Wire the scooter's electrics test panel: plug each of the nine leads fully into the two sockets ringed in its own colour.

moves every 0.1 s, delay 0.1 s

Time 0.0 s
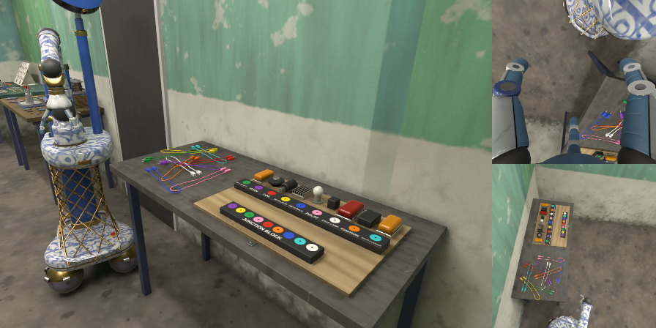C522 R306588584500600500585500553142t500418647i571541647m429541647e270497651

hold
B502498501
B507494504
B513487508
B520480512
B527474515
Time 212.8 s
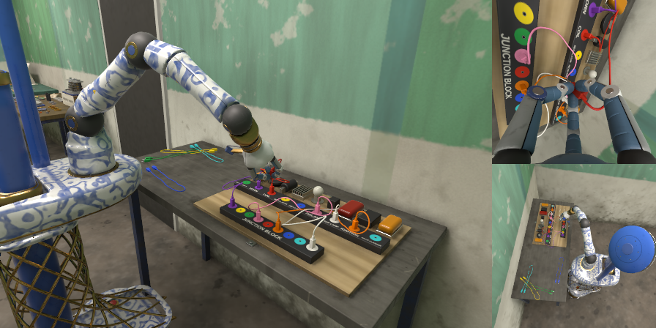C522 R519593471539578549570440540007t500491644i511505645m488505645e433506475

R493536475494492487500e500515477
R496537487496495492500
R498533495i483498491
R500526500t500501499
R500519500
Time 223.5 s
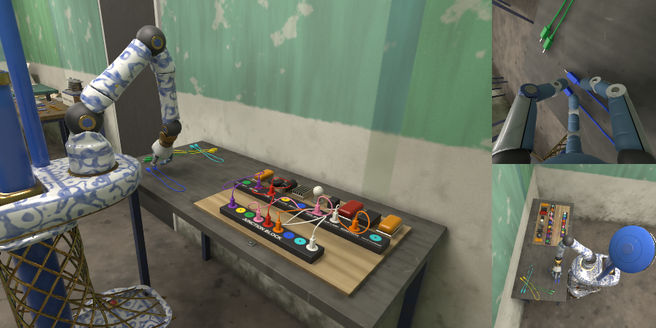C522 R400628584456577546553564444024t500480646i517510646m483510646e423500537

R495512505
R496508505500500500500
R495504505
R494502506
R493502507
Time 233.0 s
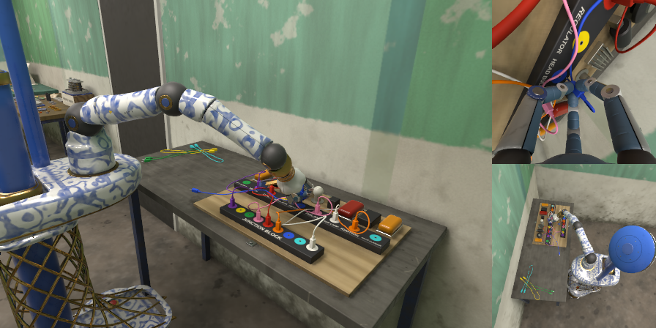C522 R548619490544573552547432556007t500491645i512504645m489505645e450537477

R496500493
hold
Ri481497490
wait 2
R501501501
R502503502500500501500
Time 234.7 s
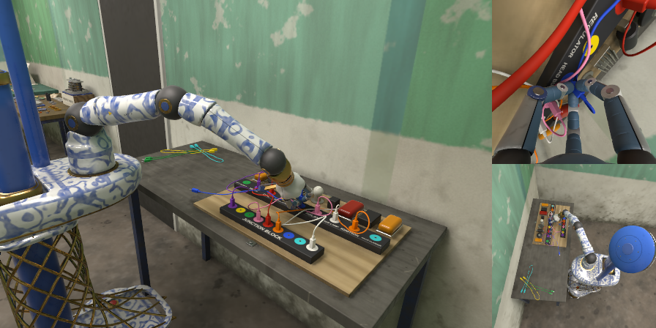C522 R547622488543574552548432556006t500492644i512505645m489505645e450539476

R501510501t500522484i466482471m533482472
R501512502t500522484i465482470m534482471
R501513503t500522483i464481468m535481469
R501512502
Rt500521484
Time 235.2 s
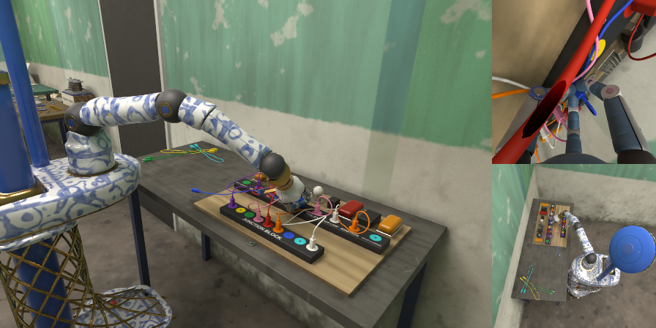C522 R547625488544573552548432556003t500496642i511505645m490505644e451542475

R501505502t500520485
R501500502
R501500502
hold
hold
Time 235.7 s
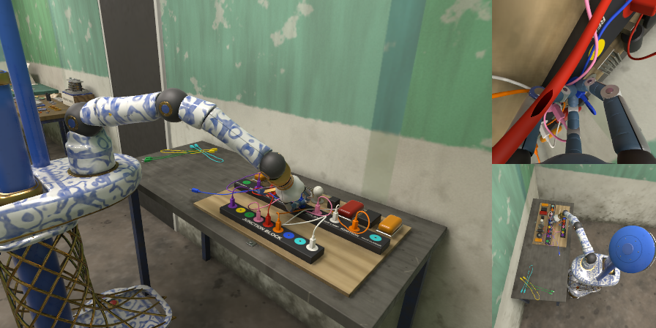C522 R547624488543574552548432556002t500497641i511504645m490504645e450541475

Rt500517488i466483471m533483472
Rt500504497i480491487m519491487
R501501502t500489504i498502499m501501499
Rt500484506i506506502m494506502
Rt500483506i506507502m493507502
Rt500485504i506507501m493507502
Rt500486504i503503500m496503501
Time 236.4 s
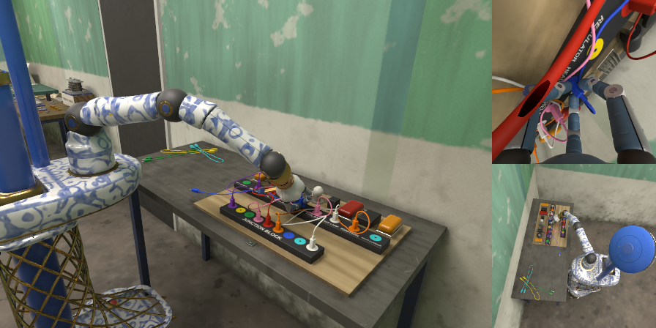C522 R547624489543574552548432556017t500487644i516509647m484509646e451541476

Rt500485504i501500500m499500500
Rt500485505m501499500
Rt500484505i499499500
R499503499t500484506
Rt500483506
R499502498t500483506
R499501498t500483506
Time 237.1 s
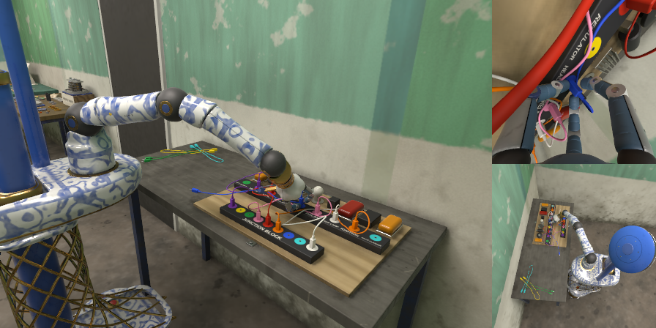C522 R547623489544573552548432556022t500483645i517510647m482510647e451540476

R498498497t500483505
R497493496t500483505
R495485495e496485502
R494477493t500490502
R492470493500502503500t500502499
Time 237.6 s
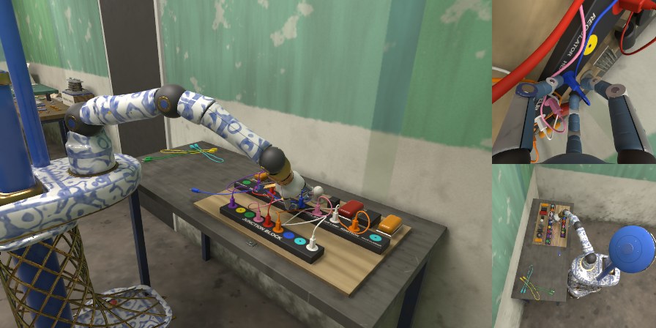C522 R546619487543574552548432556032t500469650i517510647m482510647e450537476

R488467494501504508500t500512497
R484467498502505512500t500513497
R480470501503507515500t500510497
R475475504503508517500
R471480509502508518500
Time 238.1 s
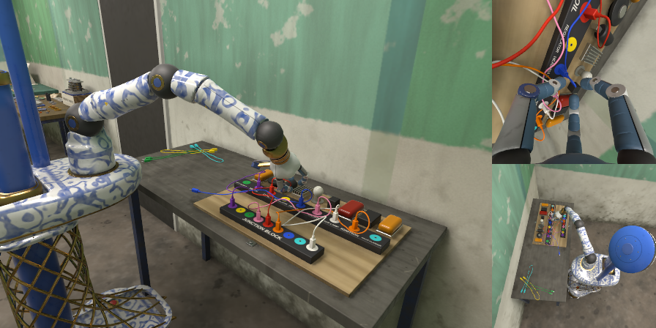C522 R539603485536578551562439550026t500478648i517510647m482510647e446523479

R469485512502508518500
R468489515501509517500
R468492516501509517500
R467495517500509518500
R468498517500509518500
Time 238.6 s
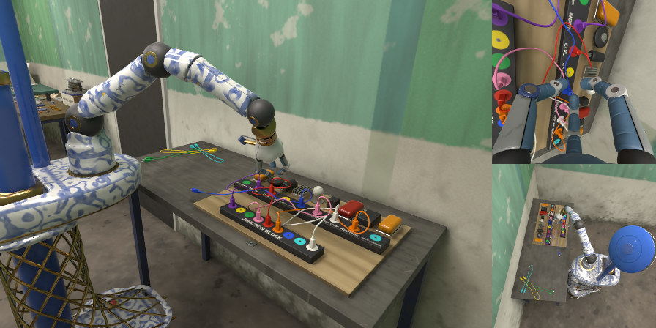C522 R522596491519585549585461536024t500480646i517510647m482510647e440510486

R468500518500509517500
R468501519499509517500
R468502519498509517500
R469502519498509517500
R469502519498509517500
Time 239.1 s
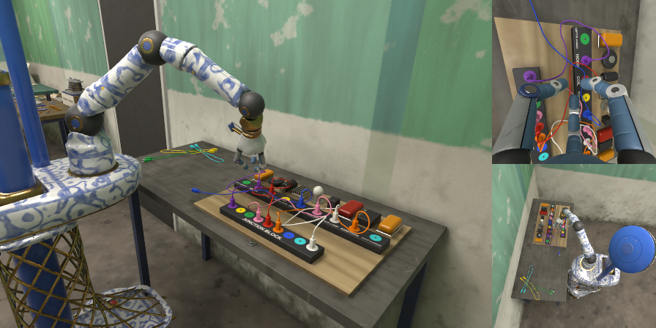C522 R505596501501589546597489520024t500480646i517510647m482510647e436503495

R469503519497509517500e496494519
R469504519497509516500e496495519
R470505519496510516500
R470506518496510516500
R470508518495509516500
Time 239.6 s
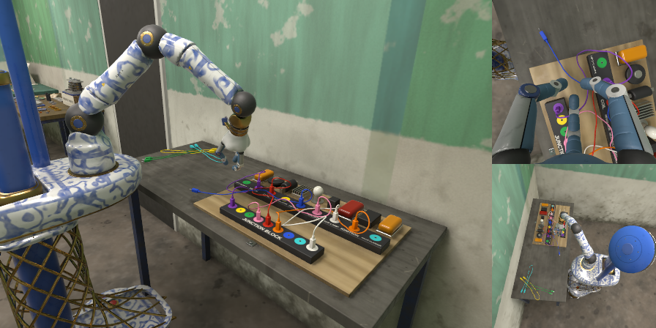C522 R486598511480589542598522500024t500480646i517510647m482510647e432499506

R471510518495509516500
R471513518494509516500
R472516517494509516500
R474520516494509516500
R477524514493508515500
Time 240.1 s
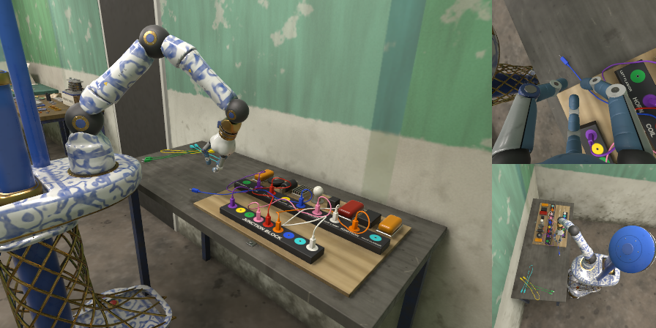C522 R471604520464585538587545482024t500480646i517510647m482510647e432500512

R481527512493508515500
R486531510493508515500
R490531507493507512500
R492527505495505508500
R494518503498503504500
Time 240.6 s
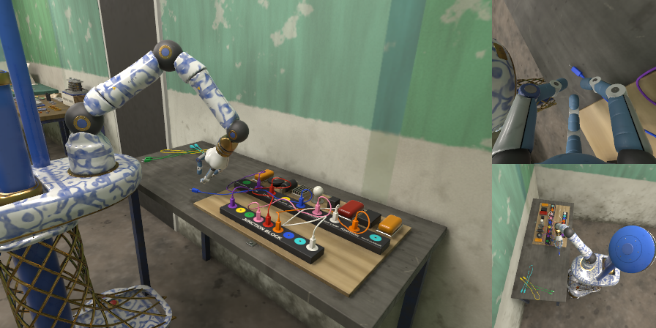C522 R461618525447578534569563463024t500480646i517510647m482510647e440511519

R497509502
hold
hold
hold
R496504503499498500500
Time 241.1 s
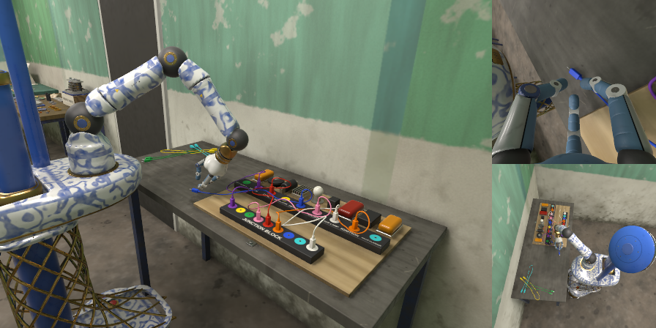C522 R459623526445576534565564460024t500480646i517510647m482510647e442514519

R491508507499497500500
R489510509500497500500
R489511509500497500500
R489511508500497500500
R490510508500497500500
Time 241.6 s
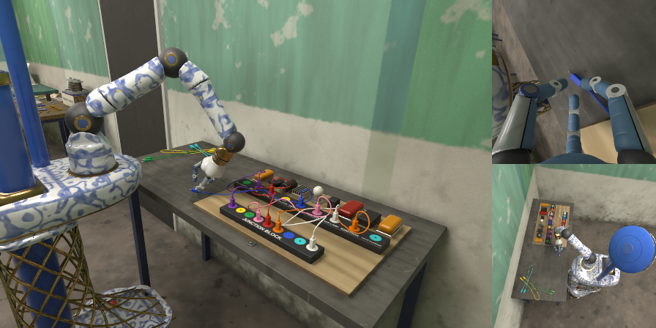C522 R455627530444577531567564463024t500480646i517510647m482510647e442515522

R493509505
R497507502
R498506501
R498505501
hold
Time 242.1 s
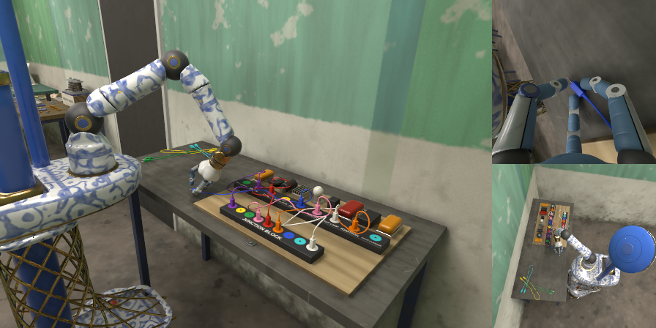C522 R452632532443577530568564465024t500480646i517510647m482510647e443517524

hold
hold
R500503499500501500500t500505500i496498500m505498500
R499505498500503500500t500510500
R499505498t500505500i496499500
R499504499t500505500i496500501m504500501
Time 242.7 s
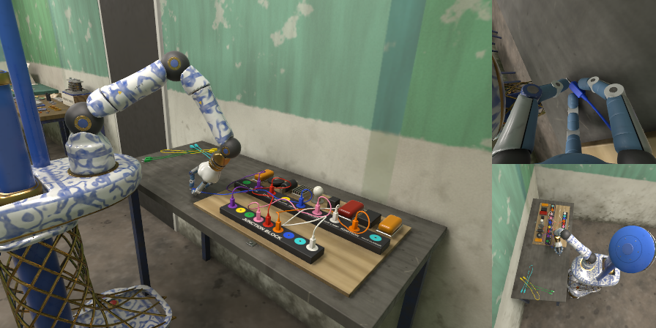C522 R452633531444577531567564463013t500486647i514505646m487505646e443518523

Rt500501499i499503500m501502500
R499504501t500506497i494500498m505500498
Rt500510494i488498494m511497494
Rt500512494i486496493m514496493
hold
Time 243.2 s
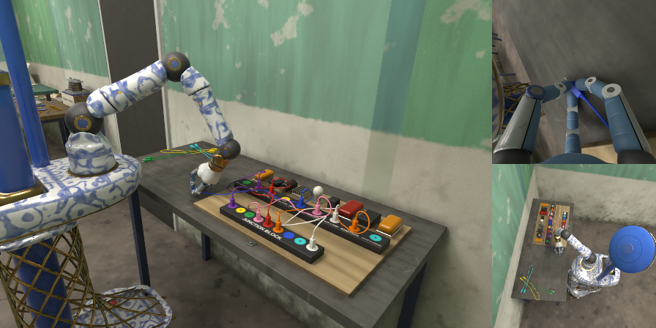C522 R452634531444576531567564463009t500488646i513504645m488504645e444518523

hold
R501492500
R502481499500500499500
R502470498502498496500t500506497i486496493m513495493
R503463498504496492500m514494492
